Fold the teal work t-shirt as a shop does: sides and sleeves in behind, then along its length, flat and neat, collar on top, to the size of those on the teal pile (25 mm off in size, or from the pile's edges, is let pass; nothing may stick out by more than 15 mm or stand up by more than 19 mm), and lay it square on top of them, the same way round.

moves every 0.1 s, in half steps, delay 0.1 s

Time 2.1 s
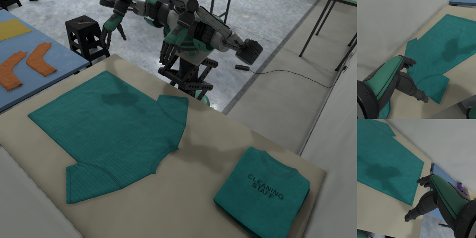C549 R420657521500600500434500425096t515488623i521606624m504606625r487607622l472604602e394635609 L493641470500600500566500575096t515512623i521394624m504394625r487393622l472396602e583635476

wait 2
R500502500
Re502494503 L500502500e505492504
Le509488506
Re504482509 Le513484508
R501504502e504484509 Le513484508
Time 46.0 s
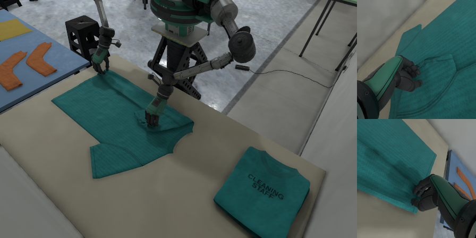C549 R396703519508599511439514422013t515533624i521561625m504561625r488562622l472564610e384609605 L474705427500600500561500579014t515468625i521439625m504439625r488438621l472436609e563613446

R500508500e497498495 L493502493
R499504498 L494500492
R498502497498500501500 L493500490
R498504497 L492500488
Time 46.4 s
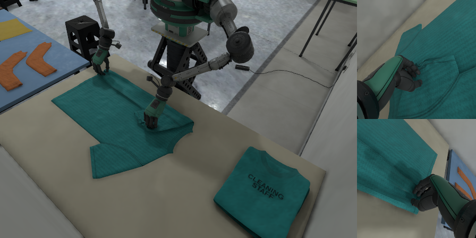C549 R396704519508599511439513422013t515533624i521561625m504561625r488562622l472564610e384609604 L473705425500600500561500579014t515468625i521439625m504439625r488438621l472436609e561613446

R497504495498500501500 L491500489
R494502494497500502500 L489500488
R494502494497500502500 L489500488
R496502493497500502500 L491498487
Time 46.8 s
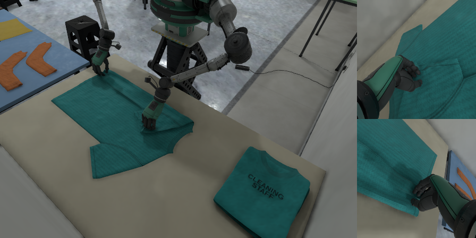C549 R395705518507599509439511421013t515533624i521561625m504561625r488562622l472564610e384610603 L471706423500600500561500579014t515468625i521439625m504439625r488438621l472436609e559613445

R494502492497500502500 L491498487
R494502492497500502500 L489500488
R494500492497500502500 L488500486
R493500493497500502500 L488500486
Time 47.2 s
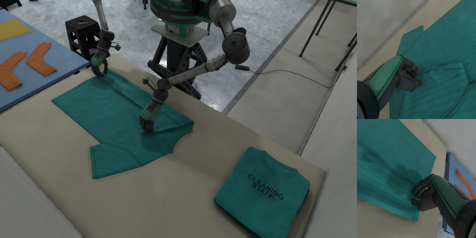C549 R394705516505600507439508421013t515533624i521561625m504561625r488562622l472564610e384610602 L469706420500600500561500579014t515468625i521439625m504439625r488438621l472436609e557613445

R493500493497500502500 L488500486
R494500492497500502500 L488498486
R493500490497500502500 L491498487
R492500491498500504500 L491500487
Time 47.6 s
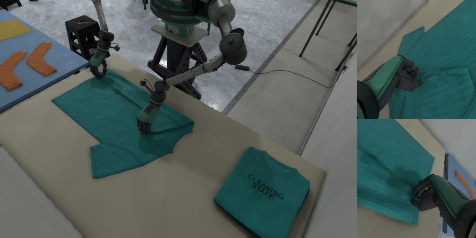C549 R392706514504600504439505421013t515533624i521561625m504561625r488562622l472564610e383611602 L466706416500600500561500579014t515468625i521439625m504439625r488438621l472436609e554614444

R493500493498500504500 L489500488
hold
L499498498
hold
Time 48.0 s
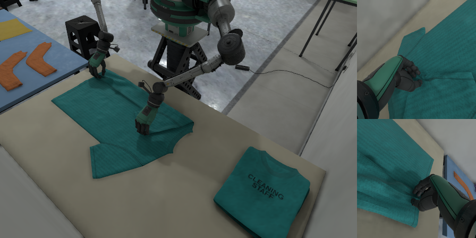C549 R391706513502600503439503421013t515533624i521561625m504561625r488562622l472564610e383612601 L465706415500600500561500579014t515468625i521439625m504439625r488438621l472436609e552614444

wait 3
R500504500 L500504500
R500508500 L500508500
R502510499 L500510500
R500508500 L500508500
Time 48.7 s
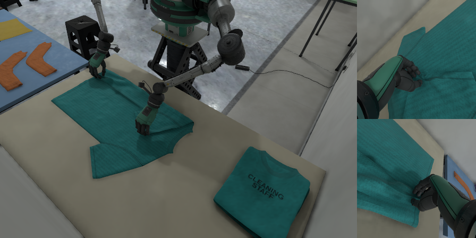C549 R391706513502600503439503421013t515533624i521561625m504561625r488562622l472564610e383612600 L465706415500600500561500579014t515468625i521439625m504439625r488438621l472436609e552614444

R500506500 L500508500
R499506503
Ri500501501 L501504502
R498504501 Lt501500499
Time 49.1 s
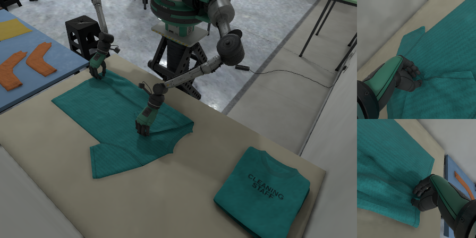C549 R391707513502600503439503421013t515532624i521561625m504561625r488562621l472564610e384613600 L465707414500600500561500579013t515468625i521439625m504440625r488438621l472436609e552615444

Rt501500501m500500501
hold
Lm500499501
L500506500r500502500l500502500
Rm500501500 Lt501496499i500502499m500501499r500506500l500506500
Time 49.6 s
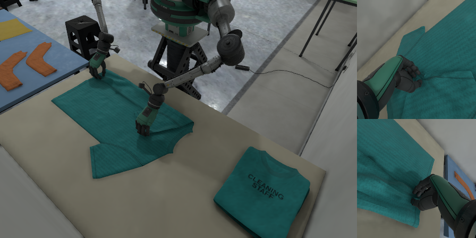C549 R391707512502600503439503421013t515532625i521560625m504560625r488562621l472564610e384613601 L465707414500600500561500579013t515468624i521439625m504439625r488438621l472436609e552615444

Ri500502500 Lt501492498i500504499m500502499
Rt500500499
Lt501493498i500504499
Re516530523 Lt500496499
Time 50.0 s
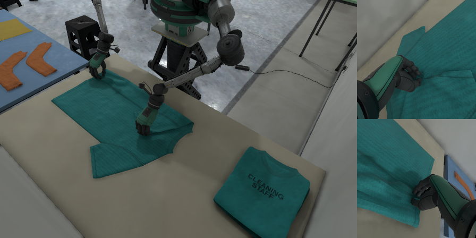C549 R391707512502600503439503421013t515533625i521561625m504561625r488562621l472564610e384613601 L465708414500600500561500579006t516462622i521442624m504441624r488444622l472442609e552615444

Re533558543 Lt500499500i500501500r500501500
Rm500501501e544568548 Lt500501501
Ri500502501 Lt500503501i500499501l500501500
Lm500500501r500501500
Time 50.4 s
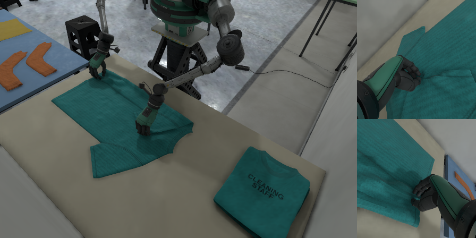C549 R391707512502600502439503421014t515533624i521561625m504561625r488562621l472564610e389623607 L465708414500600500561500579002t516460622i521443624m504442624r488444621l472442609e552615444

Lt499504501
R498502501t500500501m500501500 L500498500r500501500l500501500
R499494503 L501490502t500503501
R498484501i500501500 L498482501i500499500
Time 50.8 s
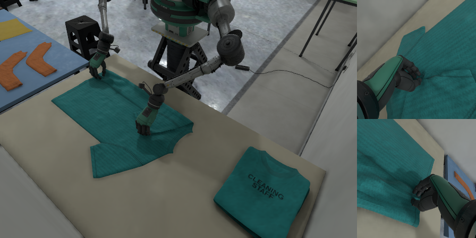C549 R391707512502600502439503421014t515533624i521561626m504561626r488562621l472564610e390624608 L465708414500600500561500579005t515462623i521443625m504442625r488445622l472443609e552615444

R496476498 L497474499t500502501r500501500
R497472495i500499500m500499500 L498470497
R496470493i500499500 L497468495503500501500t500503501i500497501m500497501r500493500l500494500
R494470492t500495500i500504500m500504500r500505500l500505500 L494468494t500506500i500493500m500493500l500490500
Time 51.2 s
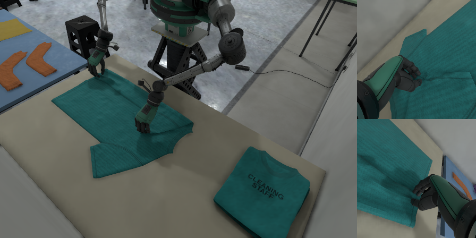C549 R391702512502600503439503421015t515533625i521562626m504562626r488562621l472564610e390622609 L464702414500600500561500579009t515466624i521442625m504442625r488446622l472444609e553613444

R489470488t500489500i500510500m500510500r500510500l501509500 L492468491500500500500t500511500i500488500m500488500r500488500l501486500
R484470484t500485500i500515500m500513500r500515500l500512500 L491468489t500515500i500484500m500484500r500487500l500484500
R480470477t500487500m500512500r500511500l500512500 L488470486t500513500i500487500m500487500r500483500l500487500
R476470471r500507500 L486470483r500489500l500490500
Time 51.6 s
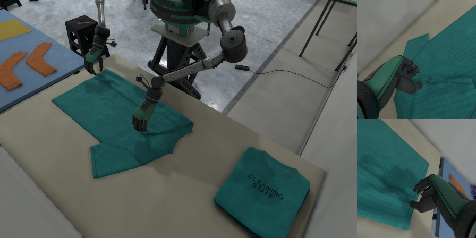C549 R388696510502600503439503421032t515523625i521571626m504570626r488571622l473572610e389620608 L463696413500600501561500579030t515476624i521430625m504430625r488434621l472429610e554610443

R471472464r500503500 L482472481t500504500i500497500r500493500e484482494
R468472459497500499500 L480474477
R464474457 L477476477
R463478455498500501500 L477478477
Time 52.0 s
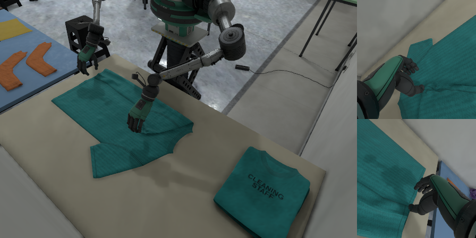C549 R382690502502600502439503421047t515516625i521577626m504577626r487578622l472580610e387621604 L459690408500600501561500579046t515484624i521422625m504422625r488422622l472420610e551607442

R463482452 L478480474
R464484454498500501500 L479484476
R467486457497500502500 L480488477
R470490462 L482492481
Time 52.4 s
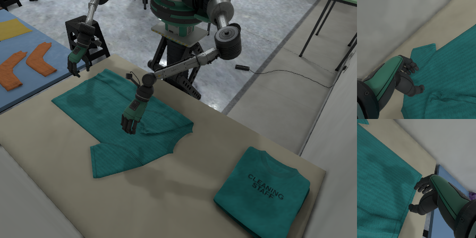C549 R374686492502600501439502421047t515516625i521577626m504577626r487578622l472580610e386624596 L455685403500600501561499579047t515484624i521422625m504422625r488422622l472420610e547606441

R473492467 L486494483
R483496478 L489494488
R493498490
hold
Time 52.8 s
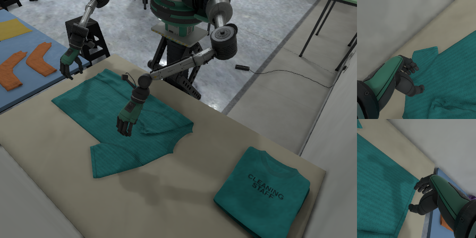C549 R369684485501600500439501421047t515516625i521577626m504577626r487578622l472580610e386626589 L451684399500600501561499579047t515484624i521422625m504422625r488422622l472420610e543606441

R501498502
hold
hold
hold
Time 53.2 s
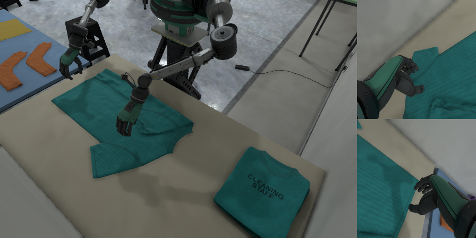C549 R369684485501600500439501421047t515516625i521577626m504577626r487578622l472580610e386626589 L451684399500600501561500579047t515484624i521422625m504422625r488422622l472420610e543606441

hold
R500498500e501508502 Le499500498
Re498512501 L500498500e501504497
Re497514502 Le505510497
Re494514502 Le507512496
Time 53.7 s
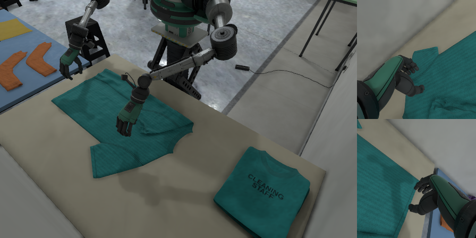C549 R369684485501600500439501421047t515516625i521577626m504577626r487578622l472580610e386627589 L451684399500600501561499579047t515484624i521422625m504422625r488422622l472420610e543606441

R498496501e492516503 Le507514496
R500496500498502501500e492518503 L500498500e508518494
Re491522501 Le508520494
R500498500500500500500e491524501 L500496500e510522493
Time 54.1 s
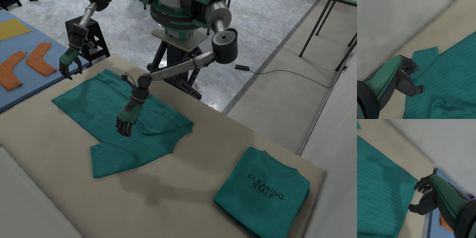C549 R369684484500600499438500421047t515516625i521577626m504577626r487578622l472580610e385631590 L451684399500600500561500579047t515484624i521422625m504422625r488422622l472420610e544609440

R500498500e490526499 Le510524493
Re490528499 L500496500e510526493
Re490528499 Le510528493
Re490528499 Le509528492
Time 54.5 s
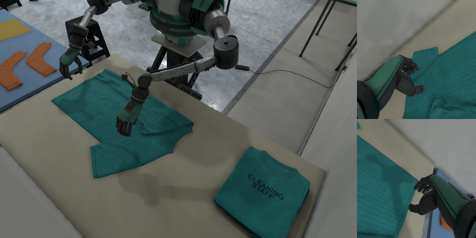C549 R369684484500600500439500421047t515516625i521577626m504577626r487578622l472580610e383636590 L451684399500600501561500579047t515484624i521422625m504422625r488422622l472420610e547615438

Re489528498 Le507528493
R500498500e489530498 Le507530493
Re489530498 Le507530493
Re488530496 Le506530491
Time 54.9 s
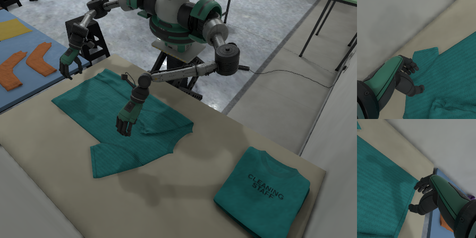C549 R369684485500600500439500421047t515516625i521577626m504577626r487578622l472580610e380643590 L451684399500600501561500579047t515484624i521422625m504422625r488422622l472420610e548621437

Re488532493 Le506532491
Re488534493 Le504534492
Re488532493 Le504532492
Re487532492 Le503534491
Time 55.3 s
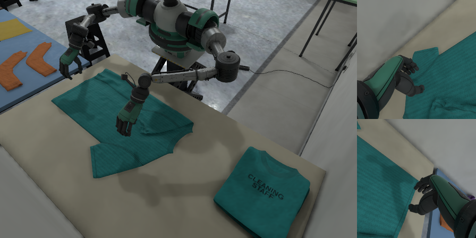C549 R369684485500600500439500421047t515516625i521577626m504577626r487578622l472580610e378650589 L451684399500600500561500579047t515484624i521422625m504422625r488422622l472420610e550628435

Re486536490 L500500500e503536491
R502500499e488538489 Le503536491
Re491532489 Le502530492
Re492524491 Le500524493
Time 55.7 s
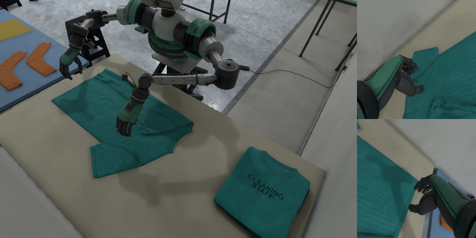C549 R369684484500600500439500421047t515516625i521577626m504577626r487578622l472580610e375657587 L451684399500600501561500579047t515484624i521422625m504422625r488422622l472420610e551636433

R501500502e493520493 L501500502e498520494
Re494516494 Le499516496
L500502500
R500502500
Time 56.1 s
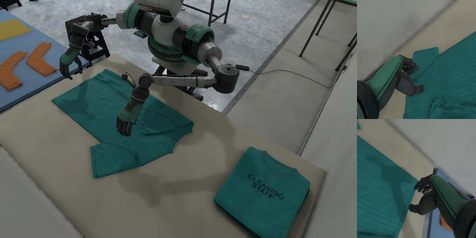C549 R369684485500600500439500421047t515516625i521577626m504577626r487578622l472580610e373662585 L451684399500600501561500579047t515484624i521422625m504422625r488422622l472420610e551640432

R500502500e499506498 Le499504498
hold
hold
hold
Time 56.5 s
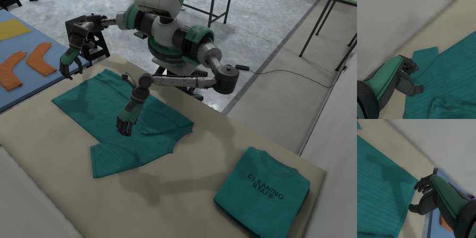C549 R369684485500600500439500421047t515516625i521577626m504577626r487578622l472580610e373663585 L451684399500600501561500579047t515484624i521422625m504422625r488422622l472420610e551641431

hold
R498504497t500504500i500497500m500497500r500498500 L497504495t500496500i500502500m500502500r500502500l500501500
R493508493t500506499m500498499r500497500l500497500 L491508487i500501500m500501500r500503500l500504500
R491512489t501511498i500494499m500497499r500497500 L487512480t501488499i500505500m500503500r500503500
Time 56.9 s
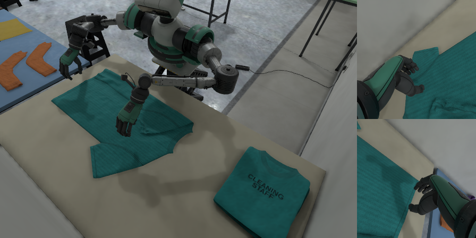C549 R368684484500600500439500421044t515517625i521576626m504576626r487577622l472580610e373663584 L450684398500600501561500579044t515482624i521423625m504423625r488423622l472420610e550641431

R488512486t500501500i500499500m500499500 L483512478t500499500i500501500m501500500
R486514483 L481514475t500493499i500504500m500503500
R485516481 L478516471t499504500i500501500m500501500
R484518480t500498500 L476518468
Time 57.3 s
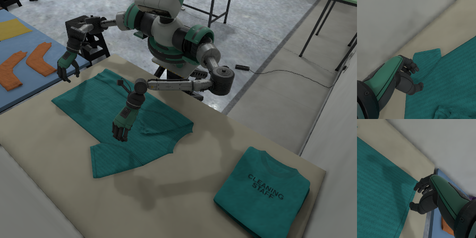C549 R366687481500600500439500421039t515521625i521574626m504575625r488575622l472577610e373665582 L447687393500600501561499579035t515476624i521426625m504425625r488425622l472423610e546642430

R483518478 L473518463i500499500
R480518477 L472520461
R481520475 L471520460
R478520474 L469520458497500499500
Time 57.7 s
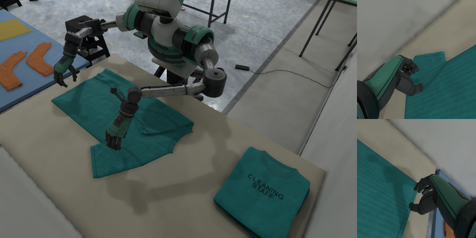C549 R362691476500600500439500421040t515519624i521574626m504575625r488575622l472577610e373667578 L441691385500600501561499579039t515480624i521426625m504426625r488425622l472423610e538644429

R478522474 L469522458e456504498
R478522474 L471522460e454504500
R479520476 L471518460e453508502
R482518476 L472520461e452510503
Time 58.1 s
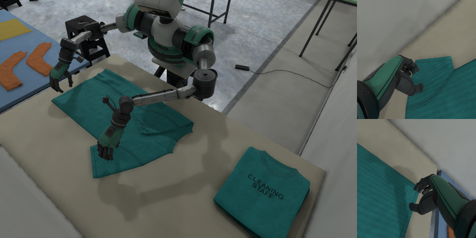C549 R357696470500600500439500421040t515519624i521574626m504575625r488575622l472577610e373669573 L434696375501600500561499579039t515480624i521426625m504426625r488425622l472423610e529645429

R482518476 L473518463
R483518478 L475520466
R482514481 L476516468
R487512484 L479512473
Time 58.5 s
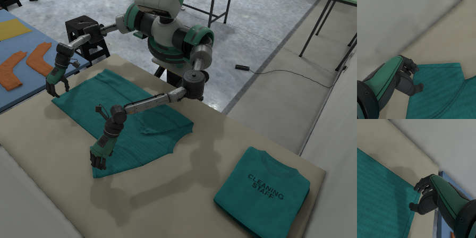C549 R353700465500600500439500421040t515519624i521574626m504575625r488575622l472577610e374671568 L429700367501600500561499579039t515480624i521426625m504426625r488425622l472423610e518648430

R488510486 L483510478
R492510488 L487508480
R494508492 L490506485
R497504495 L494504492
